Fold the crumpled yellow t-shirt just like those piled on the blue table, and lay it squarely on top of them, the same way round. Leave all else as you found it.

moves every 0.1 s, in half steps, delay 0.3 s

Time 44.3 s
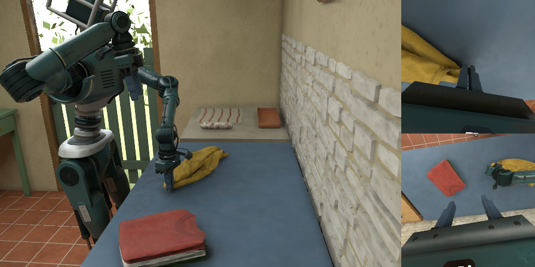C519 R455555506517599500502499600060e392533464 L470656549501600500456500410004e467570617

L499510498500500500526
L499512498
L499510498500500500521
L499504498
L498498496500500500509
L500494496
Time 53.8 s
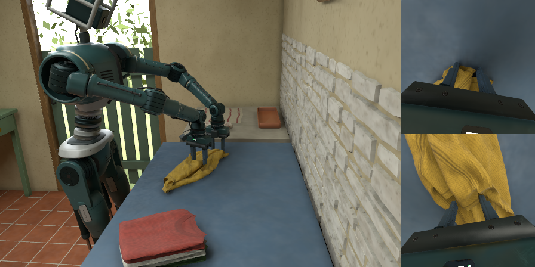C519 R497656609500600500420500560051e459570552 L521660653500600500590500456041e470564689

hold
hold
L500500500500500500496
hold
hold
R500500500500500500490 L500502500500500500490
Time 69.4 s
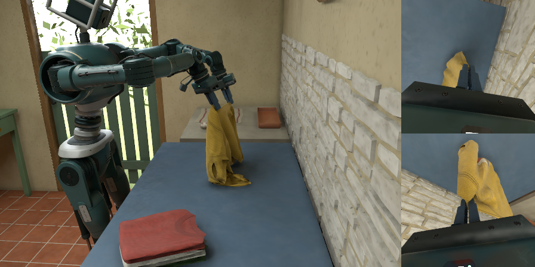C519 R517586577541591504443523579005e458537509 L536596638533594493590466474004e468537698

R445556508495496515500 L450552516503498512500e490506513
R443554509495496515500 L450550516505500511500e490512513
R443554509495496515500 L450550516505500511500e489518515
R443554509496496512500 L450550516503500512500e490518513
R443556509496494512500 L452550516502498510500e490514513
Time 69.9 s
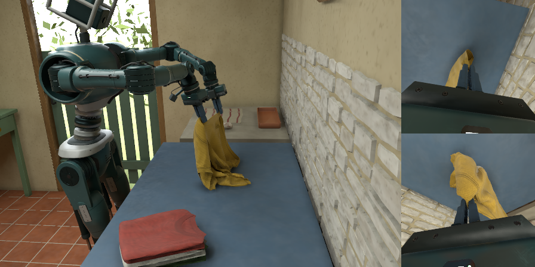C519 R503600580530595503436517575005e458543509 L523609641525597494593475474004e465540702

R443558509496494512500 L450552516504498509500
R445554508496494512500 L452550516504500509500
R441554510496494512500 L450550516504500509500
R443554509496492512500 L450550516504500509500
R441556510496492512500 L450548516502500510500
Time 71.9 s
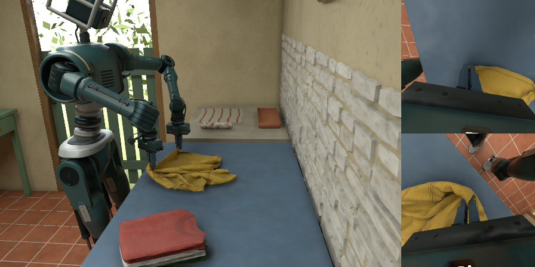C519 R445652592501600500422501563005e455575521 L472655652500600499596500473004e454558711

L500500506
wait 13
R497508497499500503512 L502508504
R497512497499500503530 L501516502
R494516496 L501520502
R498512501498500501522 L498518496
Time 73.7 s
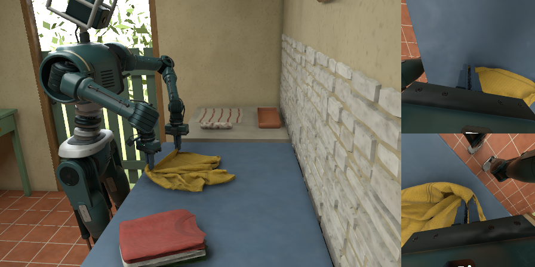C519 R444653592501600501422501563005e455576521 L471656652500600499596500473004e454558712

hold
L499504498
R500502500
R500502500500500500503
hold
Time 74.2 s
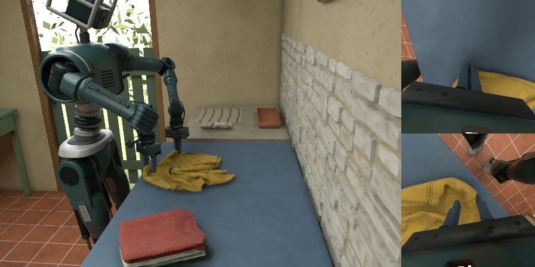C519 R444656592500600499422501563037e454577522 L471660652500600500596500473004e455560710

R500494500
R501468497
R505440496
R507426495
R504428494
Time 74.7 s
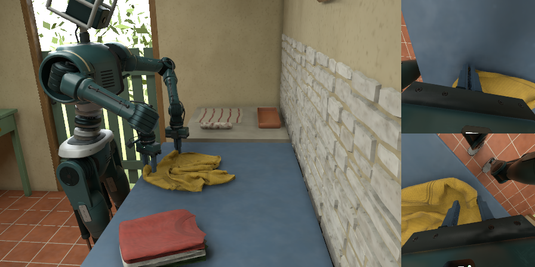C519 R444655592500600499422500563040e455577522 L471660652500600500596500473004e455560710

R502454495
hold
hold
hold
hold
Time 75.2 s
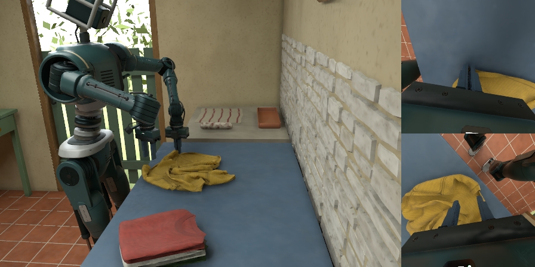C519 R445640590500600499422501563040e457568519 L471660652500600500596500473004e455560710

hold
R520480481500504500500
R538458462500510500500
R548448454502514499500
R547448452500514500503
R548448454500514500500
R548450454500514500500
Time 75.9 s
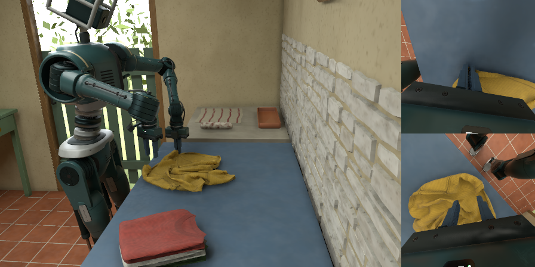C519 R447637588500600499424501565040e457564514 L471660652500600500596500473004e455560710

R548450454500512500500
R548450454500512500500
R546450455500514500500
R547450452498514501500
R547450452498514501500
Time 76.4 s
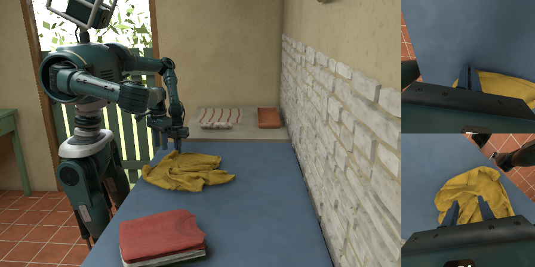C519 R461622574500600500433500575043e453554500 L471660652500600500596500473004e455560710

R544452455500512500500
R528472473500508500500
R510490492
R500500500
hold
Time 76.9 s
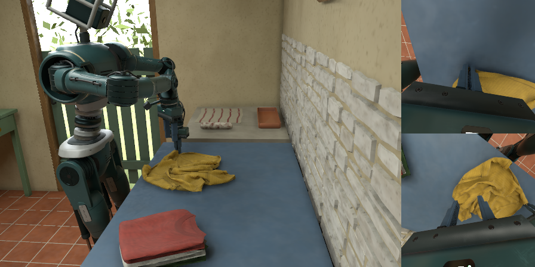C519 R473609562500600500443500582043e447546492 L471660652500600500596500473004e455560710

R501502502500502500500
R509506516502514499500
R519512529504528498500
R523514534504536498500
R522514536504538498500
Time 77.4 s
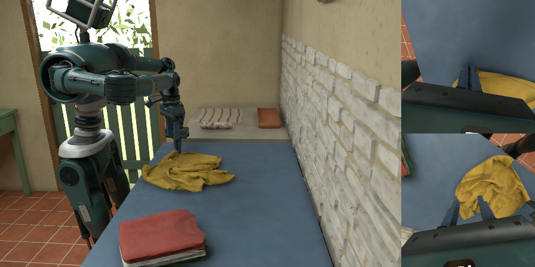C519 R475607561500600500445500583043e447545491 L471660652500600500596500473004e455560710

R522514536504538498500
R524514536504538498500
R523514534504538498500
R524514536504536498500
R522514536506536498500
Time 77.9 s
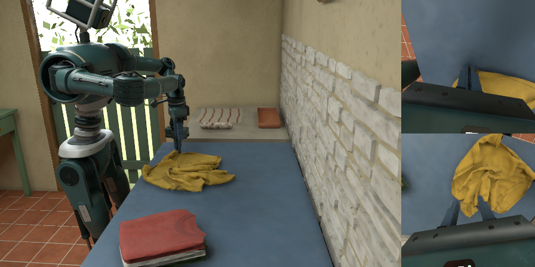C519 R479610568501600503469498595043e452548498 L471660652500600500596500473004e455560710

R522514536506536498500
R523514534504538498500
R523512534504538498500
R523512534504536498500
R524514536504536498500
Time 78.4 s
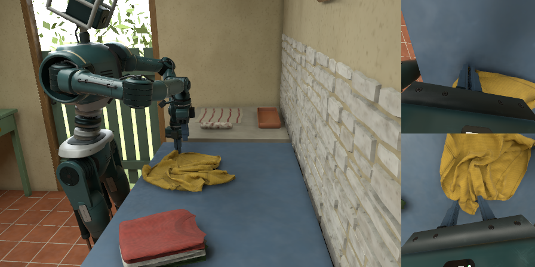C519 R485614578504600506503494600043e456552506 L471660652500600500596500473004e455560710

R524514536506536498500
R523514534506538498500
R521514535504538498500
R523514534504536498500
R524514536504536498500
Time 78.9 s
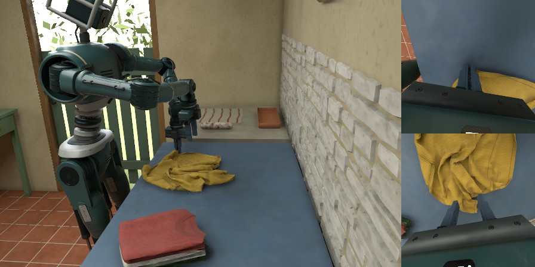C519 R492618588507599508540490591043e459555515 L471660652500600500596500473004e455560710

R523514534504536498500
R523514534504538498500
R523514534504538498500
R523512534506536498500
R523512534506536498500
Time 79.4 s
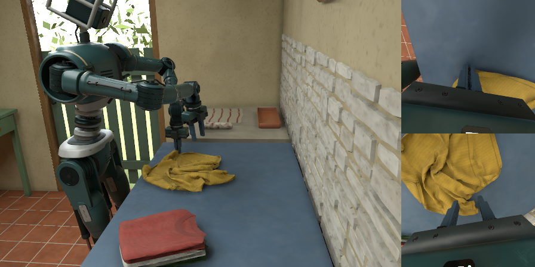C519 R498622597511599508568486572043e461559525 L471660652500600500596500473004e455560710

R523514534504538498500
R523514534504538498500
R523514534504536498500
R523514534504536498500
R523514534504536498500
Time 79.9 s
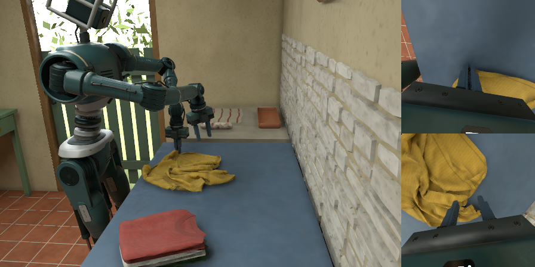C519 R505625606515599508588483544043e462562536 L471660652500600500596500473004e455560710

R523512534506536498500
R523512534506538498500
R523514534504538498500
R524514536504536498500
R520512533503534497500
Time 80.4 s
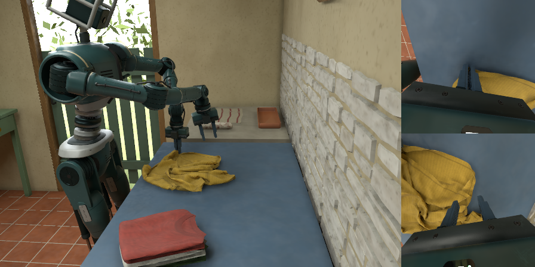C519 R510629614518598506597482515043e462564549 L471660652500600500596500473004e455560710

R512508519501522497500
R505502507
R502500499
hold
R500500500502502499500
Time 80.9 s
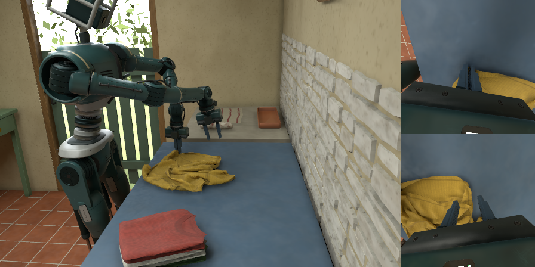C519 R516632623520598503596480481043e458565564 L471660652500600500596500473004e455560710

R500504496504516498500
R502508490507530497500
R502512488507536497500
R502510490507536497500
R502510490509536496500
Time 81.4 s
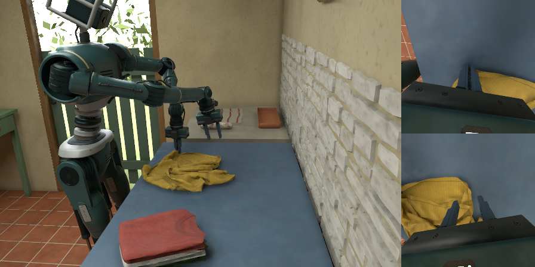C519 R516632623521598503595480476043e458565563 L471660652500600500596500473004e455560710

R502510490509538496500
R502510488509538496500
R501510491508538499497
R502510488507538497497
R502510490507536497500
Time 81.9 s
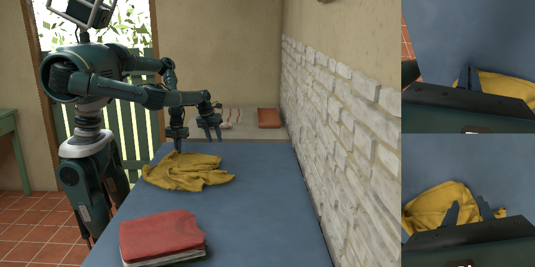C519 R517635620526597503581480444043e459568559 L471660652500600500596500473004e455560710

R502510488509536496500
R502510490509538496500
R502510490507538497500
R500510489507536497500
R500510489509536496500
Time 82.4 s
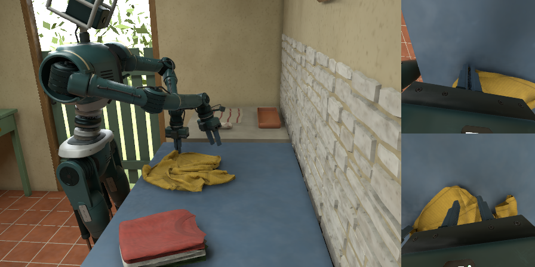C519 R517638618529596501559483421040e458570557 L471660652500600500596500473004e455560710

R502510488509538496497
R504510490507538497500
R502510488507536497500
R500510489509536496500
R500510489509538496500
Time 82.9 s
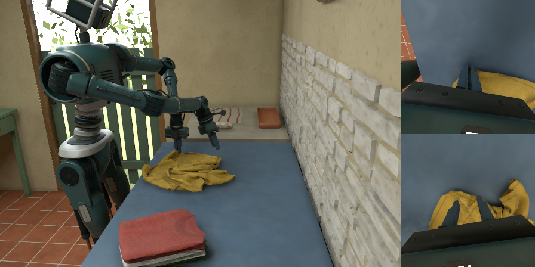C519 R518641614532595498525490404038e458572555 L471660652500600500596500473004e455560710

R502510488507538497500
R502512490507534497500
R501530493504522498500
R499548498502508499500
R498558501
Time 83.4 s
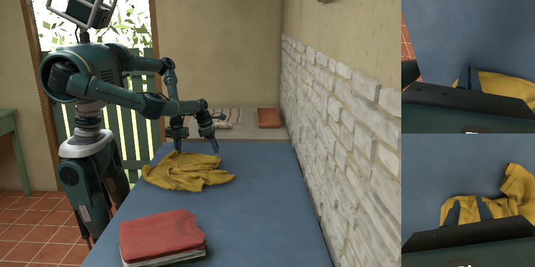C519 R518643612534594495494497400037e457575555 L471660652500600500596500473004e455560710

R500554500
R500534500
R500512500
hold
hold
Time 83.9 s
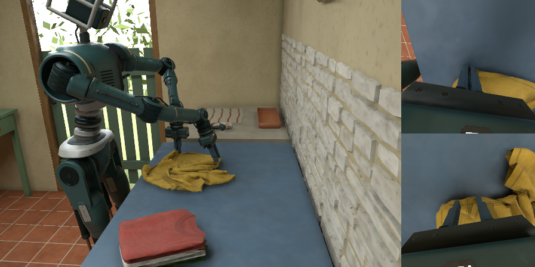C519 R518655611534594493481500402037e453580560 L471660652500600500596500473004e455560710

hold
R500500500500500500490
R500500500500500500490
R500500500500500500490
R500500500500500500490
hold
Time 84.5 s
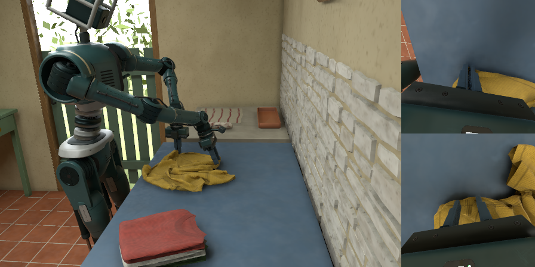C519 R518656611534594493481500402031e453580561 L471660652500600500596500473004e455560710

hold
R500500500500500500483
hold
hold
hold
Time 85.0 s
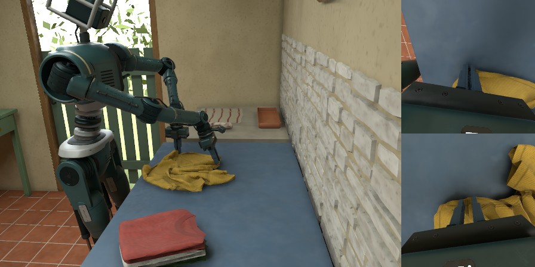C519 R518656611534594493481500402013e453580561 L471660652500600500596500473004e455560710

hold
hold
R501476497497488503500 L504472498500506500500
R500450496493478505500 L506446498500512500500
R503438492492474506500 L507432495500514500500
R501442491492474508500 L507434495500514500500e496464510
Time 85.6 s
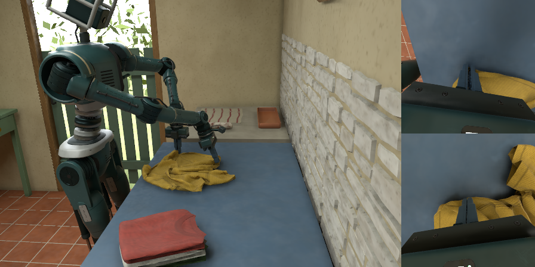C519 R518656611534594493481500402000e453580561 L471660652500600500596500473004e455560710

R501440493492472508500 L508436494500514500500
R501440493494472507500 L507436497500514500500
R501440493494474507500 L506434498500514500500
R501440493492474506500 L507434495500514500500
R501442493492472506500 L507436495500514500500
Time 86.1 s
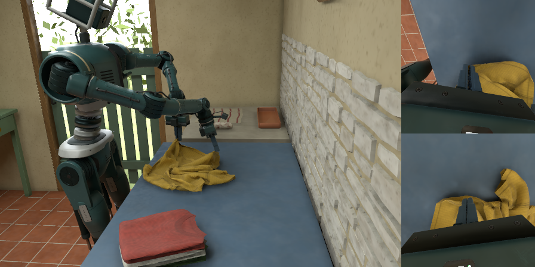C519 R518640609530595494507492401000e458573553 L473642651500600500592500461004e453552713

R501446493494474507500 L507440495500514500500
R500466496495484504500 L504462498
R499486498
R500500500
hold
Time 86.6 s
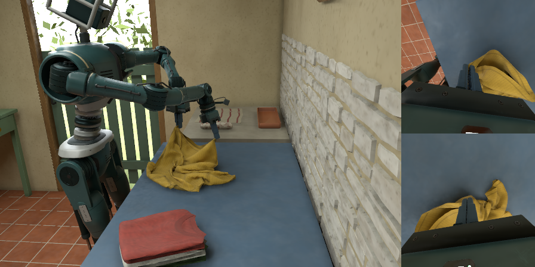C519 R518626607526596495529487405000e461565548 L474626650500600500587499450004e450545716

hold
hold
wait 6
R499472487503494501500e503498475 L500472494502508499500
R499446472503488501500 L499444487501514497500
R500432463503484501500 L498432484501516497500
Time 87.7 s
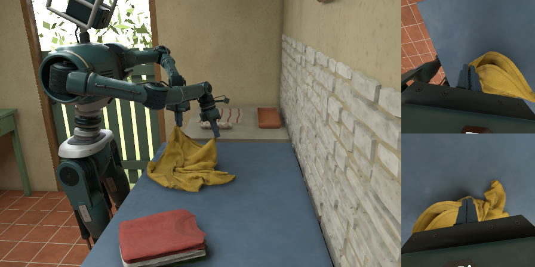C519 R519625607526596495531486406000e462564548 L474625650500600500586500449004e450545717

R499434466503484501500 L498434486503516497500e506470493
R499434466504484500500 L498434486503516497500
R499434466504484500500 L498434486503516497500
R499434466503484501500 L496434486501516497500
R497434467503484501500 L498434486501516497500
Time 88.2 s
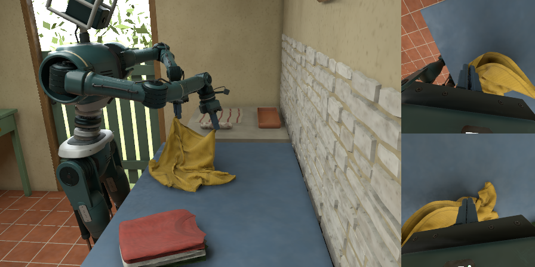C519 R518614601525597499539488409000e463560538 L474614647502600501581499442004e450540716

R499434466503484501500 L498436486504516498500
R499434466503484501500 L498436486504516498500
R499436466503484501500 L498434486503514497500e504464490
R497436467503486501500 L498434484503514497500
R495438461501492497500 L499438477502512495500
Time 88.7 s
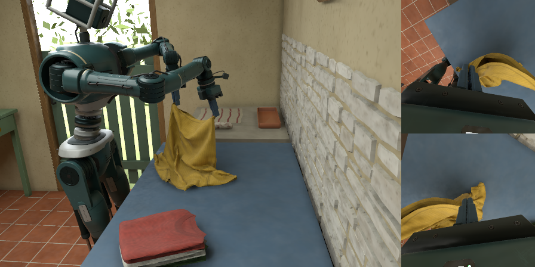C519 R518594591525597506554491416000e463552526 L473594643506600503570498429004e452533714

R493438453500502496500 L502442469501508493500
R490442450500506496500 L502442464501506493500
R491442452500506494500 L502442462501506493500
R491442452500506494500 L502442462501506493500
R491440452500508496500 L502442464501506493500e511458465
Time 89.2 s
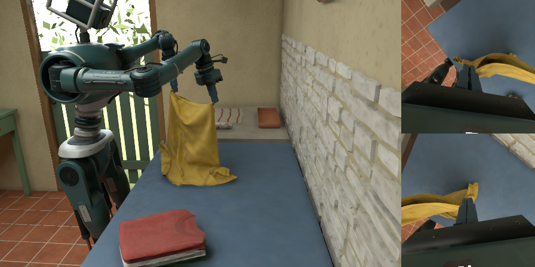C519 R516577581526596510561492421000e461545516 L473577637511599504562496421004e455524709

R492440449500508496500 L502442462501506493500e509456464
R491442452500506494500 L502442462501506491500e507458465
R491442452500506494500 L502442464501508491500
R491444452498506496500 L502442464501508493500
R493442451500508496500 L502442464501506493500
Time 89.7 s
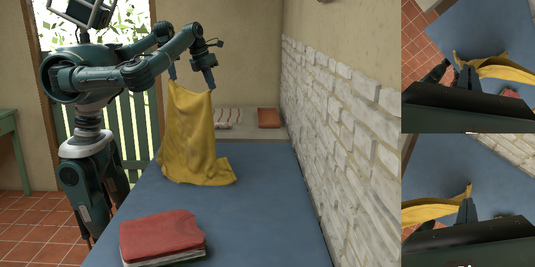C519 R514563569531595509556489418000e456538506 L473563629517598504557494418004e459514700

R492442449500508494500e471460467 L503442462501506491500
R489450444497506493500e467462464 L500450454499506492500
R486456441497504493500 L498458449499506492500
R487462438498504494500 L496462445499504492500
R487462438498506494500e463480463 L498462444499504492500
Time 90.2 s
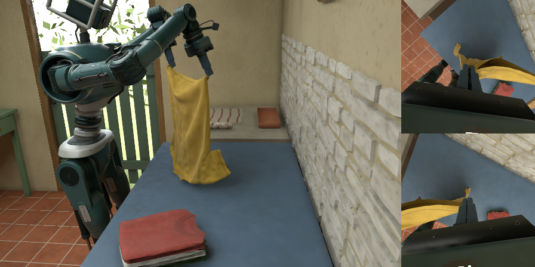C519 R511546555537593506549486414000e451530498 L473546618525597504551490415004e460504690

R488462440497506493500e459472465 L497464447499506492500
R488462440497506493500e461476469 L497462447496506491500
R487462438497506493500e463488470 L496462445496506491500
R489464442498506494500 L498464449499504492500
R492478464498504496500 L499478468
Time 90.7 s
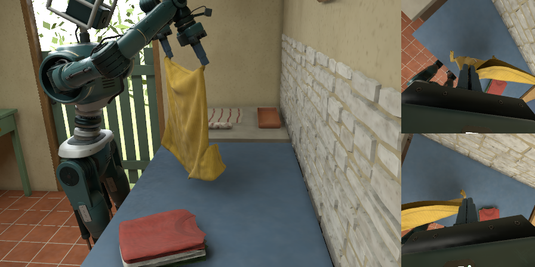C519 R508535539543590502544481412000e441524489 L473535604532595502546486412004e461496676

R497492488 L500492489499502498500
hold
hold
R500500500
hold
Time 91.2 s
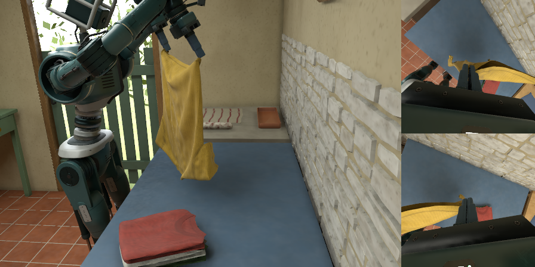C519 R505528527547588499540478411000e435522484 L472528593538593500543483411004e460492667

R499500498 L499502498
R499500498
hold
hold
hold
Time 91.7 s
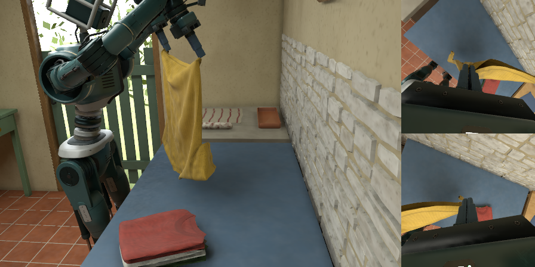C519 R505528528547588499540478411000e435522484 L472528594538593499542482411004e460492667

hold
hold
hold
hold
hold
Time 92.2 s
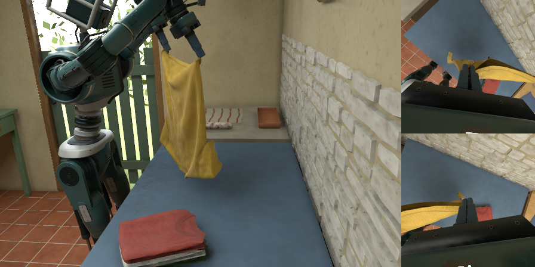C519 R505529527547588499540478411000e435522484 L472529593538593499542482411004e460492667

hold
hold
hold
hold
hold
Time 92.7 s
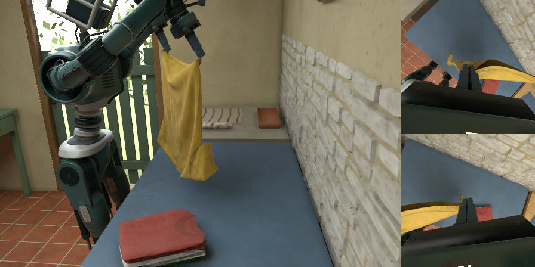C519 R505529527547588499540478411000e435522484 L472529593538593499542482411004e460492667

hold
hold
hold
hold
hold
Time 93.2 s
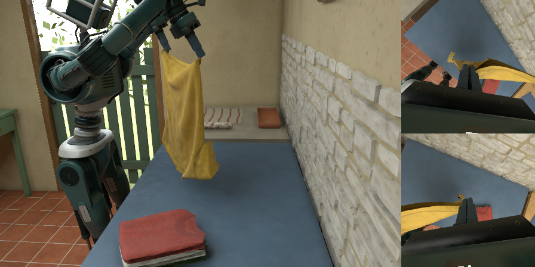C519 R505529527547588499540478411000e435522484 L472529593538593499542482411004e460492667

hold
hold
hold
hold
hold
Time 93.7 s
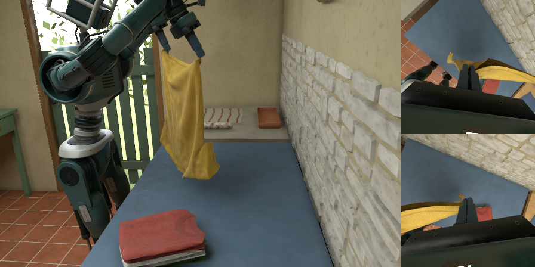C519 R505529527547588499540478411000e435522484 L472529593538593499542482411004e460492667

hold
hold
hold
hold
hold
